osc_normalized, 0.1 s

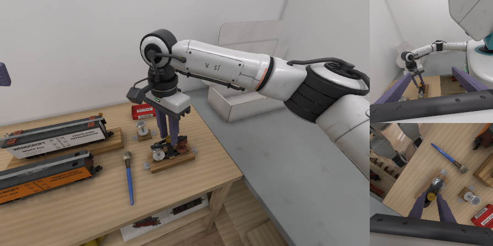R 465 31 114, 0 0 -100, 68 73 0, 35. L 249 166 385, 42 -85 -32, -91 -42 -7, 128. Base. Camera 154 -4 451, 75 -4 -67, -5 -100 0

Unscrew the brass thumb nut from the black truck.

[0.000, 0.000, 0.000, -0.001, 0.001, -0.329, 0.45, 0.000, 0.000, 0.000, 0.000, 0.000, 0.000, -1.00, 0.000, 0.000, 0.000]
